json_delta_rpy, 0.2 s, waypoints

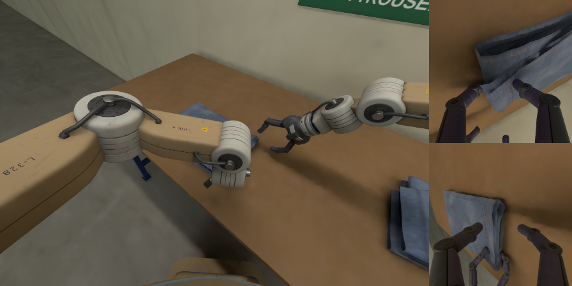R 520 -157 874, 37 49 -79, -49 -62 -61, 59, tips 0 -38 146, 0 37 147. L 452 -29 825, 64 -6 -77, 57 71 42, 38, tips 0 29 147, 0 -25 146. Base. Head 3 49. Camera 104 3 1319, 66 4 -75, 6 -100 0

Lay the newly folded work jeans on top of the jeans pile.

{"right": {"position": {"x": -2.1, "y": 3.7, "z": 0.9}, "rotation": {"roll": 1.9, "pitch": -1.1, "yaw": -0.1}, "grip": 0.50, "thumb": {"thumb_x": 0.0, "thumb_y": -1.3, "thumb_z": 0.0}, "index": {"index_x": 0.0, "index_y": 1.8, "index_z": 0.0}}, "left": {"position": {"x": 2.1, "y": 1.6, "z": -1.0}, "rotation": {"roll": 1.8, "pitch": -1.4, "yaw": -0.1}, "grip": 0.00, "thumb": {"thumb_x": 0.0, "thumb_y": -27.2, "thumb_z": -10.2}, "index": {"index_x": 0.0, "index_y": 34.2, "index_z": -15.2}}, "base": {"forward": 0.0, "left": -0.1, "turn_left": 0.0}}
